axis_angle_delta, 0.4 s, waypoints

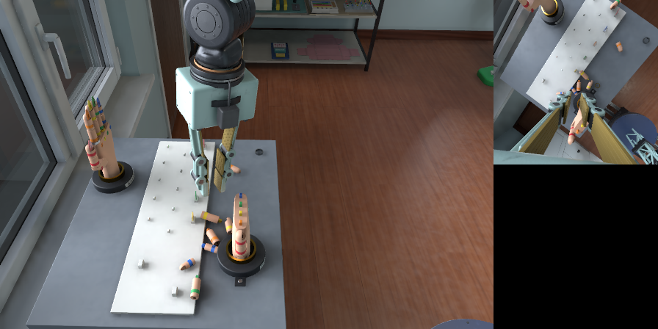R 821 -164 979, 9 5 -99, -88 -47 -10, 24. Base. Camera 741 404 1544, 1 -74 -67, -100 -2 1

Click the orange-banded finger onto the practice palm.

position: 1.1 -1.5 -13.5; rotation: -0.07 -0.40 0.91 3.7
